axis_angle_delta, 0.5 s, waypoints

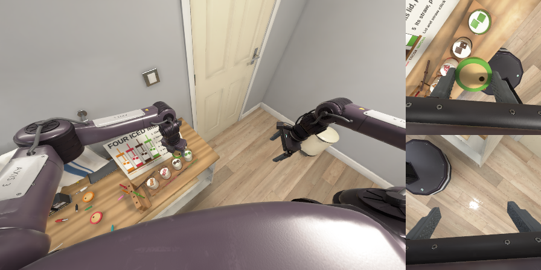R 387 -421 300, 9 25 -96, 94 -34 0, 110. L 483 55 244, 0 0 -100, -49 -87 0, 57. Base. Camera 129 -20 882, 57 -10 -82, -18 -98 0

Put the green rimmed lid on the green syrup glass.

right position: -0.1 0.2 0.1; rotation: -0.93 -0.20 -0.30 0.1
left position: -0.1 0.2 0.1; rotation: -0.79 -0.59 0.17 0.1; gripper: 4.7
base: 0.3 -1.3 -0.1
